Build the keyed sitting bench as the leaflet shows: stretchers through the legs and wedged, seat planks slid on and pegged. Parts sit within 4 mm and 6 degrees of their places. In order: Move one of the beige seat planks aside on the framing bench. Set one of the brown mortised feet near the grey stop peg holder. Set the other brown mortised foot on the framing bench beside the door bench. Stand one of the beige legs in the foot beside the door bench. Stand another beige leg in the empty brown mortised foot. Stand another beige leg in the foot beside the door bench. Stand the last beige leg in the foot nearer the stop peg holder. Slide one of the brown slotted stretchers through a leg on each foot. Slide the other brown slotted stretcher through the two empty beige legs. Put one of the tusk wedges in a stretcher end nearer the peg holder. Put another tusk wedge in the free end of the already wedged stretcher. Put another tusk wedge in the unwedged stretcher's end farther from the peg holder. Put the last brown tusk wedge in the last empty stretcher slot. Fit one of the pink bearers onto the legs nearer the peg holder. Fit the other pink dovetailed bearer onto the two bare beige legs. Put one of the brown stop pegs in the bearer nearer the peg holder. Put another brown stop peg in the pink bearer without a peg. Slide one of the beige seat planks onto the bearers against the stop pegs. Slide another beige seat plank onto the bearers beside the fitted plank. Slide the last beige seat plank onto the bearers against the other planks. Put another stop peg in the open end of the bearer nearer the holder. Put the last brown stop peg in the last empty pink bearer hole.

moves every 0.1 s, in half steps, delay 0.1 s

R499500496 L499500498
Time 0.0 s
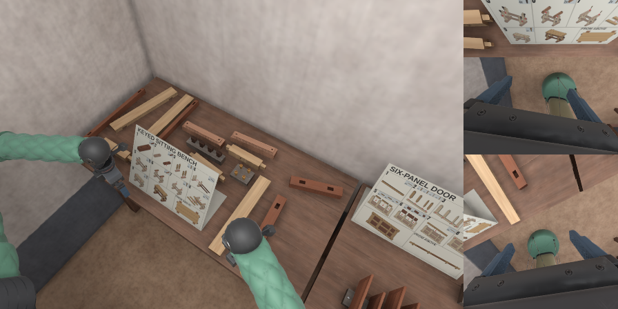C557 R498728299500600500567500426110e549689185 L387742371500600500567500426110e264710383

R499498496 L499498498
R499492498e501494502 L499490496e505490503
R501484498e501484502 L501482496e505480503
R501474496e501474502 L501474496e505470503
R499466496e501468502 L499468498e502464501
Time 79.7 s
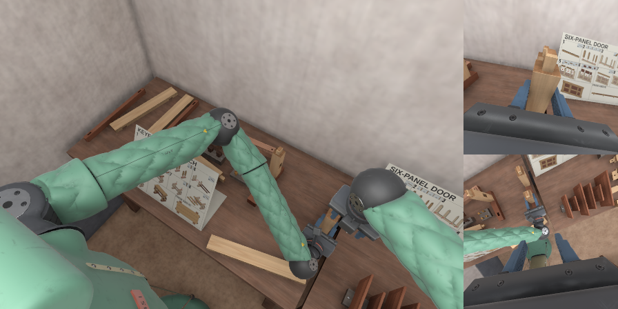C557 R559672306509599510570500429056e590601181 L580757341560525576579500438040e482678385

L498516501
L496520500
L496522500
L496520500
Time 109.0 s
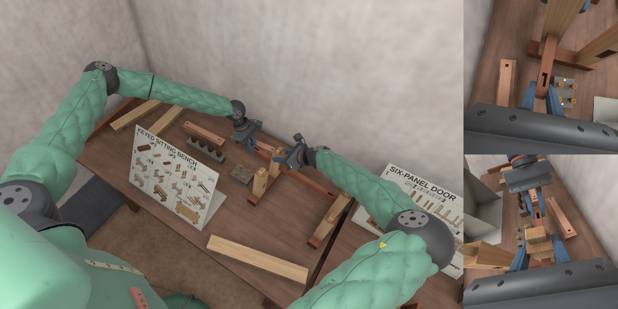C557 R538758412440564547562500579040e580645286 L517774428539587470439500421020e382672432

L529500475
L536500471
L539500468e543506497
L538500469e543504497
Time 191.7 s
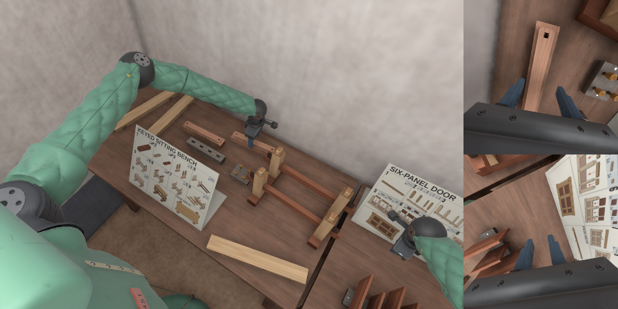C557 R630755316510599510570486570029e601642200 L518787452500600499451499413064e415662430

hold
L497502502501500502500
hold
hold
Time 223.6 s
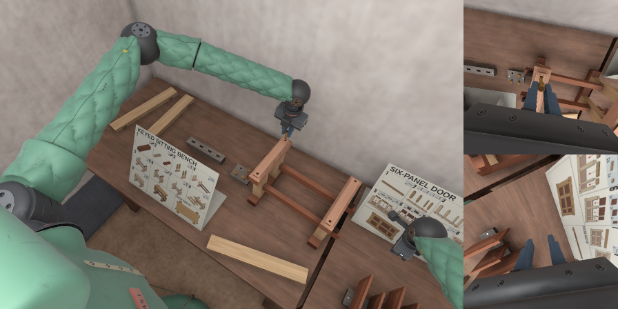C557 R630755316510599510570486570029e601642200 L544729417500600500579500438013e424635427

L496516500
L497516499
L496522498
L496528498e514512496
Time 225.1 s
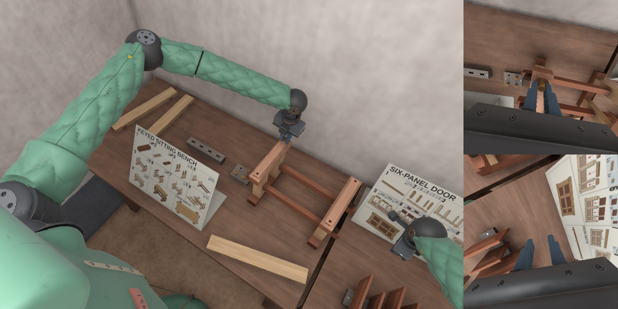C557 R630755316510599510570486570029e601642200 L544739417500600499579500438013e426640427

hold
hold
hold
hold
L496482500
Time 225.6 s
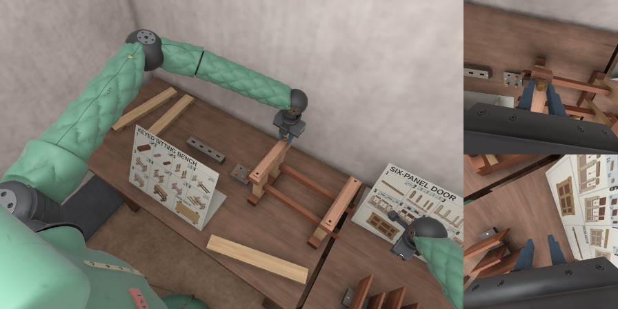C557 R630755315510599510570486570029e601642200 L544740417500600499579500438025e426640427

L491462501500502500510
L466448495500508500500
L435450491500516500500e447468514
L407468487500524500500e425476519
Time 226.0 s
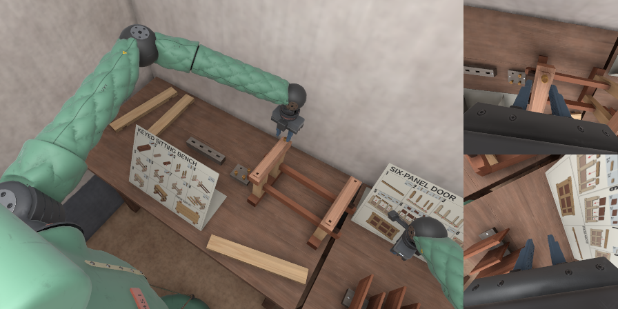C557 R630755316510599510570486570029e601642200 L538731416500600500575500434035e418635429

L396494485500526500500e417492519
L396530485500526500500e421510517
L412556487500524500500e439524512
L430582490498520501500e460536508
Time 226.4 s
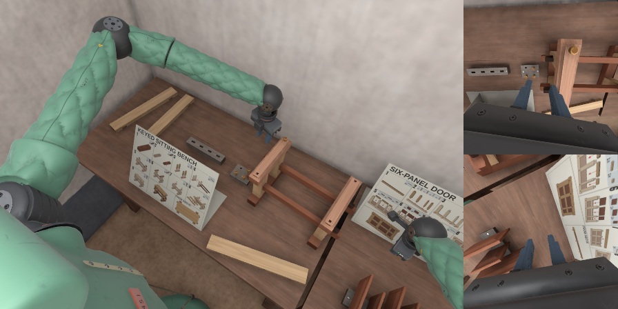C557 R630755315510599510570486570029e601642200 L518735413500600500561500421035e401635433

L445596492498514501500e482544504
Re500500512 L448604492500512500500e484554505
L453602492500512500500e489550505
L453598492500512500500e491548501
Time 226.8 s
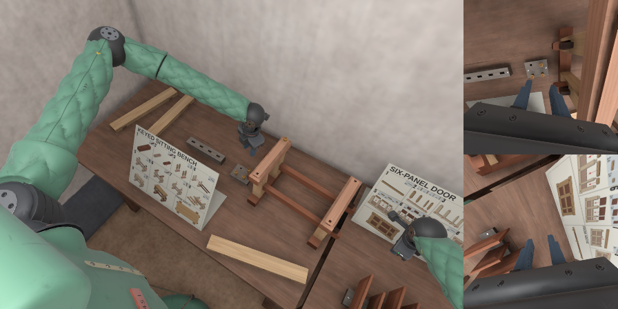C557 R631755316510599510570486570029e601642200 L508753412500600500554500416035e397642434

L453600492500512500500e493550500
L455592493502512499500e494548499
L462582493502510499500e494542499
L472560496500506500500e499530498
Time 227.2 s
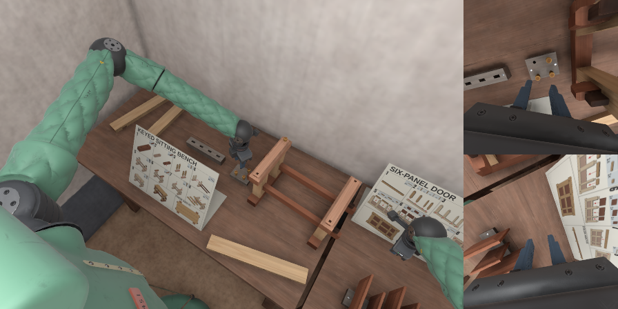C557 R630755316510599510570486570029e602641201 L498775411500600500545500411035e394654434

L479542497500504500500e503524498
L486526497500504500500e502514499
L491516496
L496508500
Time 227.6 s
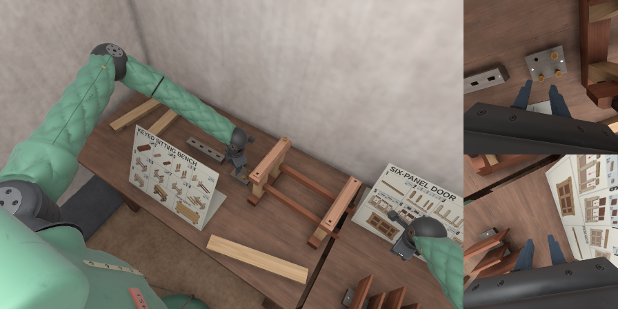C557 R630755316510599510570486570029e602641201 L495782410500600500543500410035e393657434

hold
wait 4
L499500498
L501500497
hold
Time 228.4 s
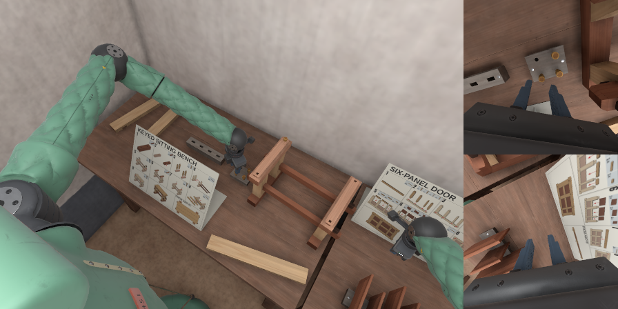C557 R630755316510599510570486570029e602641201 L495782410499600500543500410035e393657434

hold
L497500499
L497502499
L497512499
L497524499
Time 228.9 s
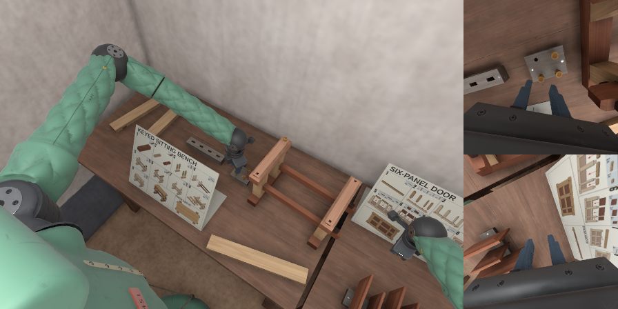C557 R630755316510599510570486570029e602641201 L495783410499600500543500410035e394657434

L497534499
L499536498
L498532497
L497524499e517514497
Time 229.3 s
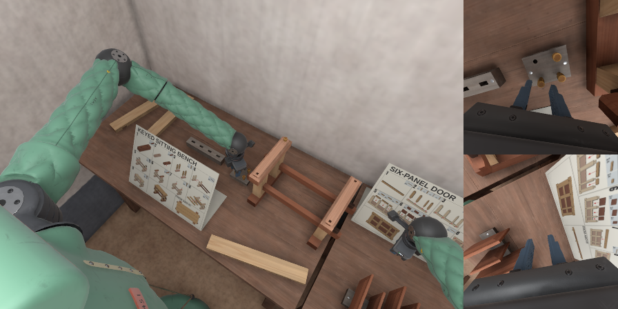C557 R630755316510599510570486570029e602641201 L495790410499600500543500410035e395662433

L498516501
L497510499
hold
L497502499
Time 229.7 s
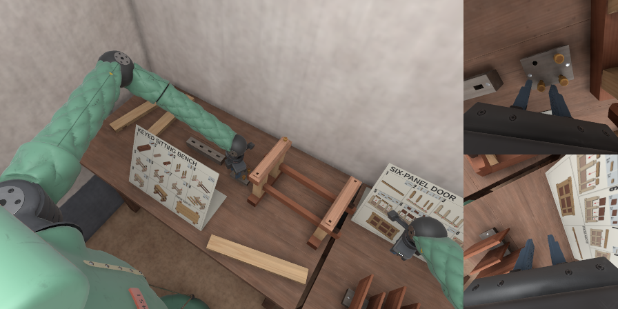C557 R630755316510599510570486570029e602641201 L495793410499600500543500410035e396663433

L499502498500500500465
hold
hold
hold
hold
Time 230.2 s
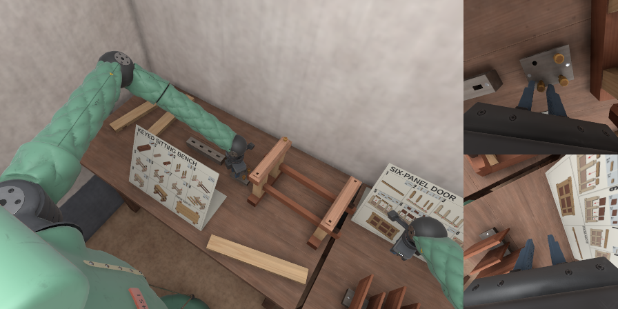C557 R630755316510599510570486570029e602641201 L495793410499600500543500410014e397663433

hold
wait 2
R479500492499498503540 L497480499
R455500485500494504540 L497456499
R427500475501490506540 L500430500e487460506
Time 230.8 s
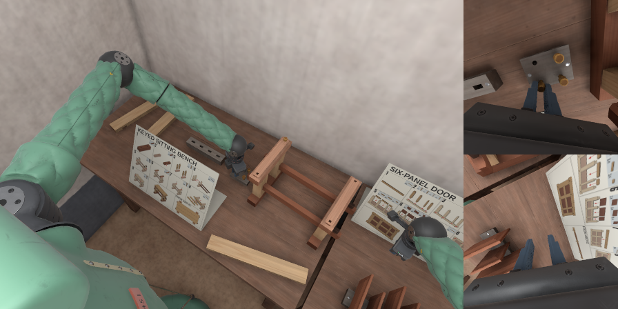C557 R628755315509599510570487570039e601641198 L495790410499600500543500410013e395661433

R408500466501488509528 L502412499e487450506
R397502460502486511500 L505398497500502500500e484448505
R391502462502486511500 L507392496e483450503
R391504465502486511500 L507390496e485450502
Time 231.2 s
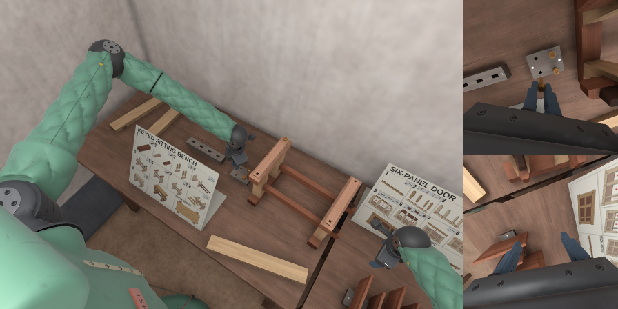C557 R609755308502599512564490576078e600642189 L496771410500600500542500409013e390649434

R388508468500486512500e497500488 L510384496e487444501
R393516475500486512500e499512491 L507390496e490448499
R389520485502486511500e501518502 L510386496e487448499
R390530493502486511500e504522518 L515390493500502500500e498452497
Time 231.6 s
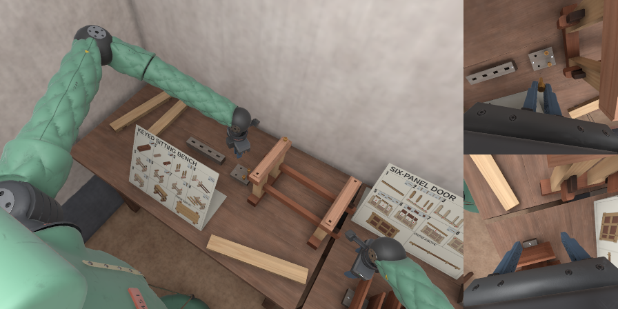C557 R586758302493599512556494583078e599643185 L498747409500600500542500409013e386637434

R392534504502488511500e506522536 L524392490e511450495
R394542512501488509500e508528551 L546404483
R397546517501490509500e508534561 L567422475500502500500
R402550524501490509500e509532570 L586450468
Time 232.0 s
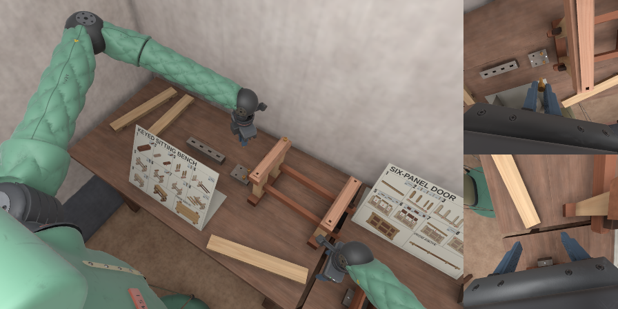C557 R563765304485598512549496587078e601649194 L506725407500600500541500409013e392628433

R403550525501490509500e506536577 L598474465500502500500
R402552524501490506500e503542576 L605498460
R403548525501490506500e500544575 L605506460
R400552525503490508500e496548580 L607512459501502497500
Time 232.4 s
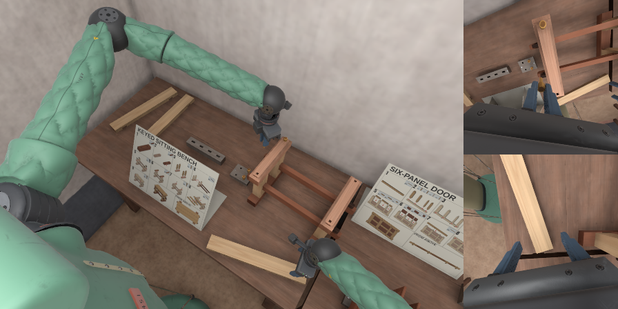C557 R543776309479597512543498590078e602657210 L527720399499600500540500408013e414626429

R404550524503490508500e492556574 L603514461
R411544523501492506500e487576551 L605512460499502498500
R421540521501492506500e486576537 L607512459
R441532515500494504500 L605512460502502499500
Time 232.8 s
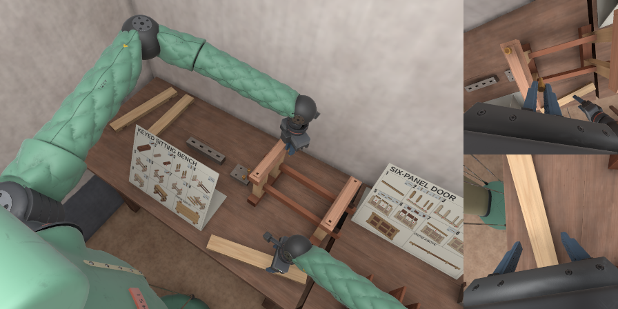C557 R523786315473596511536500593078e599671221 L549723391500600499539500408013e437630422

R460520511502496503500 L603510461
R473512505501498502500 L603512461e603526445
R485506502 L602512462501502497500e602528441
R491504501 L603510461e601528435
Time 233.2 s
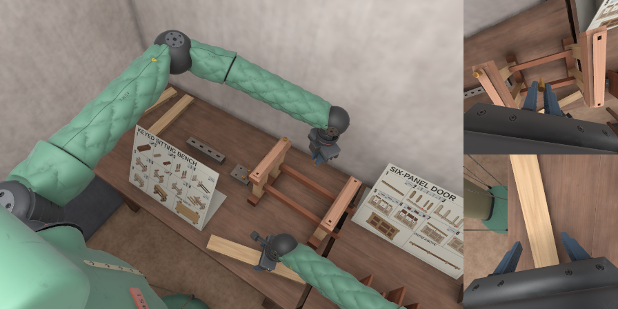C557 R516790317471595511534500594078e598675226 L572726382500600500538500408013e457635411

L603512461500502500500
L595510467
L585510470501502497500
L563508477e561522443
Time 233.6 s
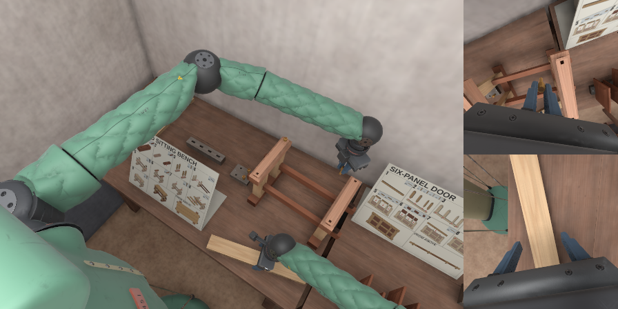C557 R516790317471595511534500594078e598675226 L594728374499600499537500407013e476641397

R496500500 L543504485
L525502491
L511502495
L503500498
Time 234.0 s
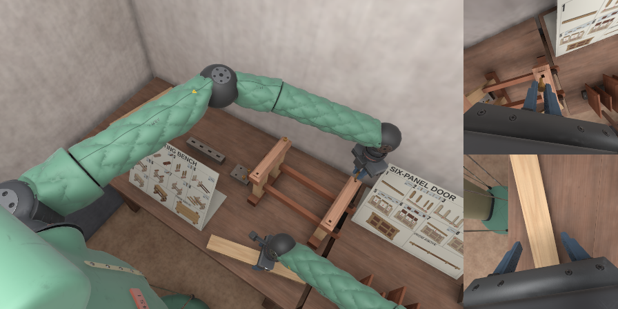C557 R515790317471595511534500594078e598675226 L603729371500600500536500407013e482643391

L500500500
hold
hold
hold
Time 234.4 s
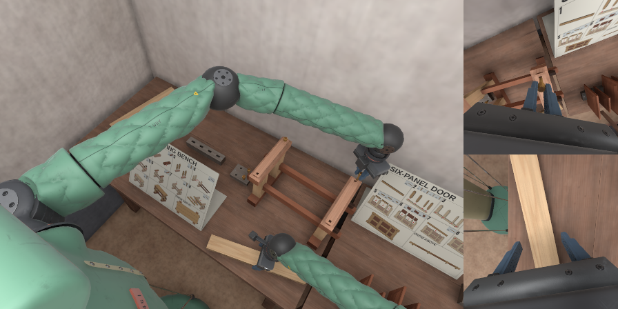C557 R515790317471595511534500594078e598675226 L603729371500600500536500407013e482643390

hold
hold
R497500502 L494500501
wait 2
L496498498
hold
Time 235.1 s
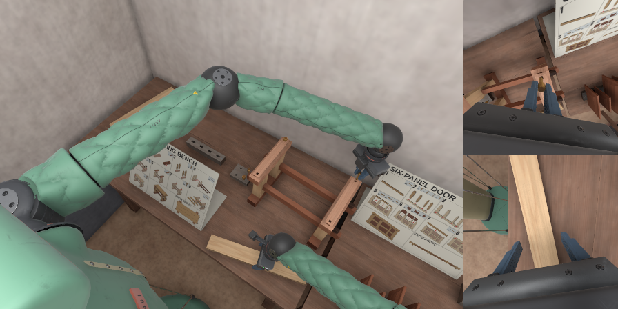C557 R515790318471595511534500594078e598675226 L603729371500600500536500407013e482643390

R497502499 L497500499
R496512500 L496506500498500501500
R494524501 L494512499
R493534500 L494516499498500501500
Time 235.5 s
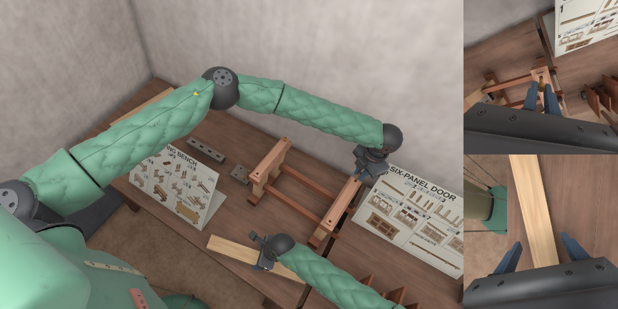C557 R515793318471595511534500594078e598677227 L603730371500600499536499407013e482644390

R493536500e494518513 L497514499
R493530500 L497518499
R494524501 L496524500
R496518500 L496530500
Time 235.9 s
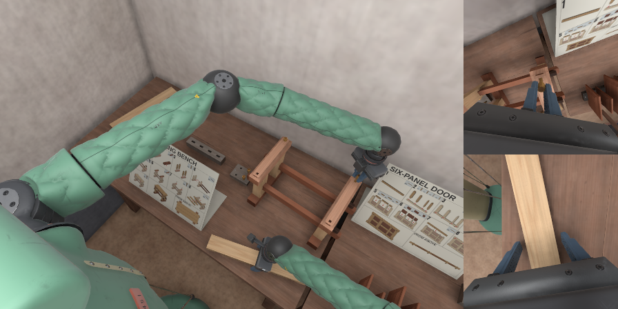C557 R514799318471595511534500594078e596681229 L603735371499600499536499407013e482647390

R496510500 L497530499
R497504499 L497524499
R497502499 L497514499500500500500
L496506500
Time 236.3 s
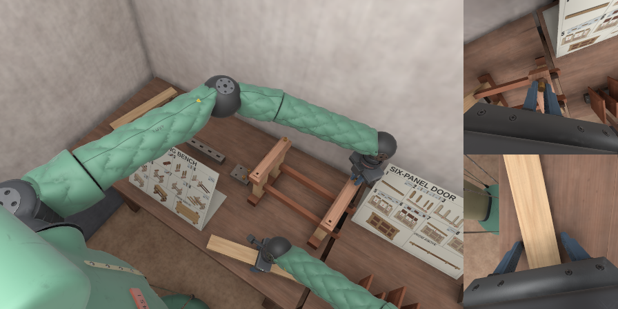C557 R514801318471595511534500594078e596682229 L603740371499600499536499407013e483650389

hold
hold
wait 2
R497500499500500500460 L497504499500500500511
R497500499500500500460
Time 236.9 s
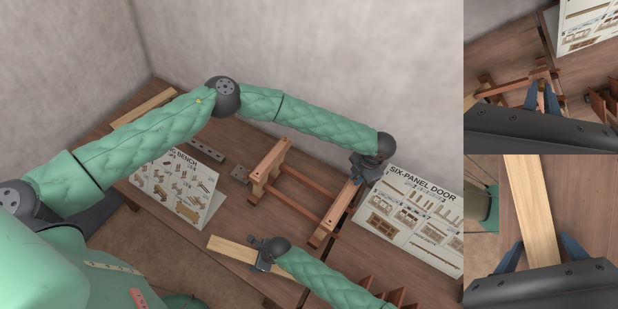C557 R514801318471595511534500594072e596682229 L603740371499600499536499407013e483650389

R498500501500500500460
R498502501500500500490
R498502501500500500490
R497502499500500500490
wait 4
R497484499 L496484500e504490495
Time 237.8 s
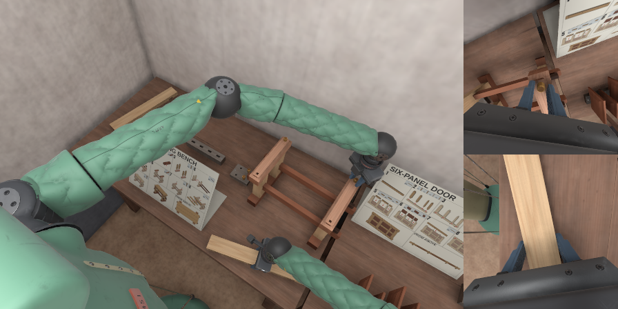C557 R514801318471595511534500594058e596682229 L603740371499600499536500407024e483650389

R498462501 L492462503500500500540
R501440506500502500500 L472444515500498500540
R506426513500506500500e513458494 L444442531500494500540
R514414527500510500500e513448499 L420452550500490500540e434464565
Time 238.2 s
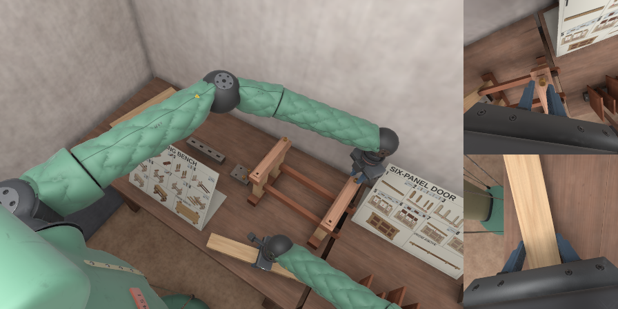C557 R515792319471595511535500594058e598676227 L600732373499600499537500407035e477643395

R524410539500512500500e512448500 L407468555500490500532e423468569
R531408546500514500500e509450499 L402478559500488500500e418472565
R534412547500516500500e507454500 L402480559498488501500e418480561
R534414547500516500500e507454503 L404478558498490501500e419480555
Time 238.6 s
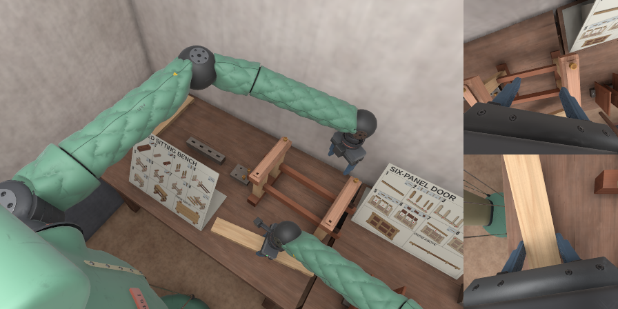C557 R520773327472595514544500590058e600665226 L581725384500600500545500411078e459636410

R534412547500516500500e505454504 L404480558500490500500e414482551
R532410548500516500500e504454507 L400488558500488500500e415488549
R532414548500516500500e503458508 L402496559500488500500e410492545
R529424543500514500500e501464509 L402504559500490500500e414500540
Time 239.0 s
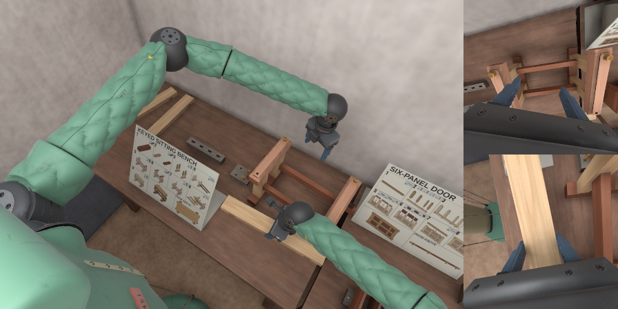C557 R528755337474595517554500584058e601655227 L561722397500600499552500414078e440631421

R525432536500512500500e501468509 L402514559498492501500e416506536
R517450527500510500500e500478507 L404522558498492501500e416508531
R512464519e500486507 L405528555501492502500e418510528
R505480508500504500500e499494506 L408534553501492502500e425520523
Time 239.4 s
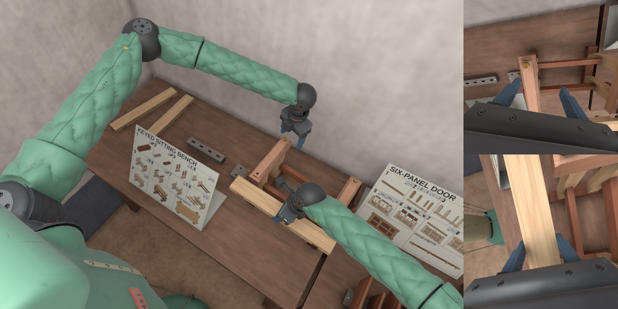C557 R533742344475595519561500579058e601650228 L542725410500600499557499418078e420631428

R506486506e500494504 L409540555500492500500e424522522
R501494502 L411542553500494500500e426522518
R500496500 L408544553500494500500e427520515
L409544554500494500500e427522512
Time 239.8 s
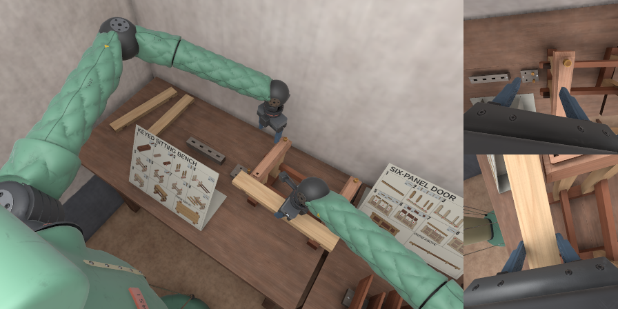C557 R534740345475595519562500578058e601648228 L523733422500600499561500421078e402635433

L411542551500494500500e433522509
L411542553500494500500e429520507
R499500498 L411542553500494500500
L411542551501494502500
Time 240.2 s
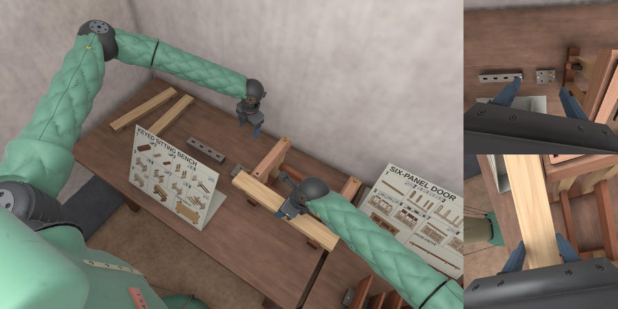C557 R534740345476595519562500578058e601649228 L504743434500600499565499424078e386639434

L411542551501492502500e439520500
L411542553502492499500e435518498
L409542555502494499500e434520496
L410544552500494500500e440522495
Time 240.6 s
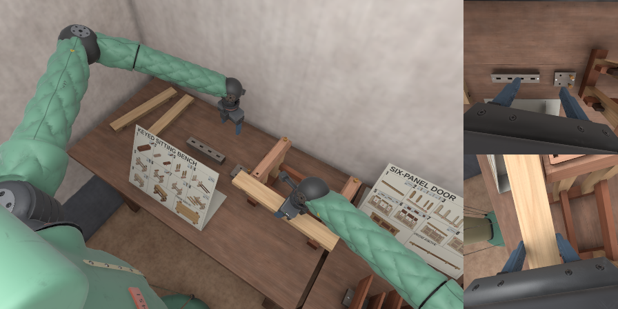C557 R534740345475595519562500578058e601649228 L485752445500600500569500427078e370643434

L411542553500492500500e445520494
L414540551500494500500e448518492
L411544553501494502500e450516491
L410542552501494502500e457518492
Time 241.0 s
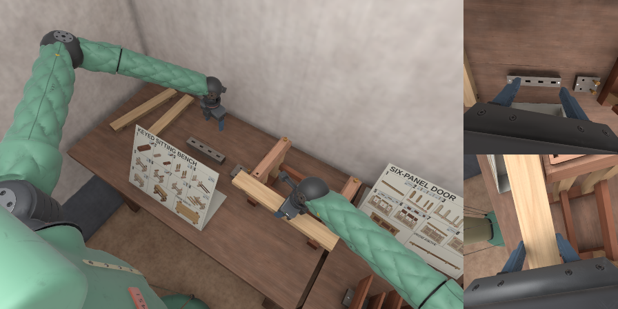C557 R534740345476595519562500578058e601649228 L467761457500600499572499430078e357646432

L410542552502492499500e450518489
L412540552502492499500e459518490
L413542550500494500500e466518491
L411542553501494502500e465518489
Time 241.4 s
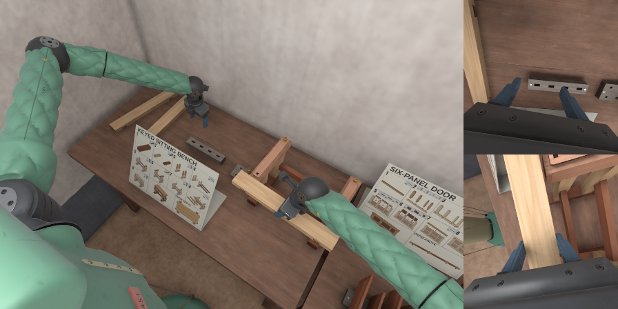C557 R534740345476595519562500578058e601649228 L448770469500600500575500434078e346650430

L414538551503494501500e470518490
L410544552500494500500e476518492
L414540551500494500500
L414540551502492499500
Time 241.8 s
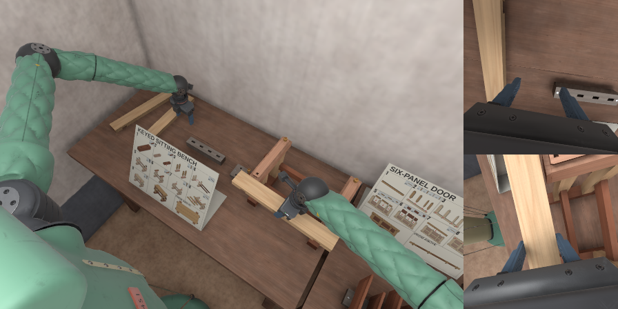C557 R534740345476595519562500578058e601649228 L432778479500600499578500437078e340652428

L411542551503492501500
L416538547501494502500
L429532542500496500500e499516498
L448524530502496499500e507510503
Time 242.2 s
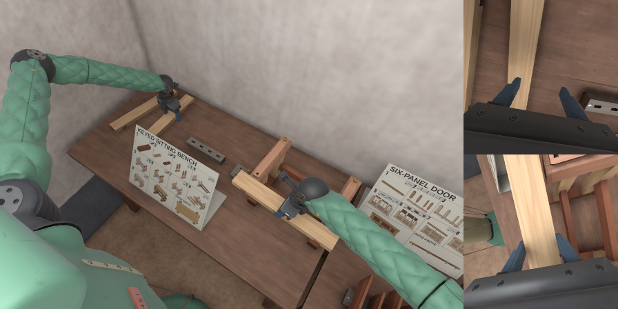C557 R534740345476595519562500578058e601649228 L412787491500600500581500442078e335657426

L463516521
L477508512501498502500
L487504506
L496502500
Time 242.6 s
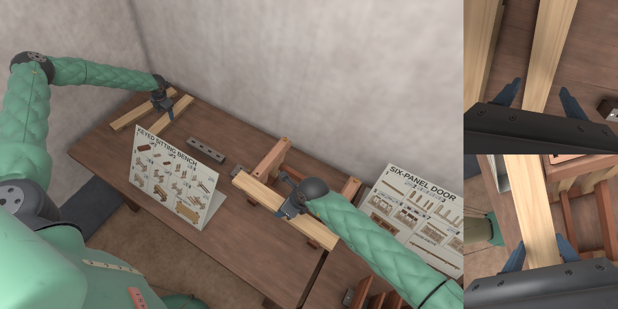C557 R534740345476595519562500578058e601649228 L405791496500600500582500443078e335658426

hold
L499498498
hold
hold
hold
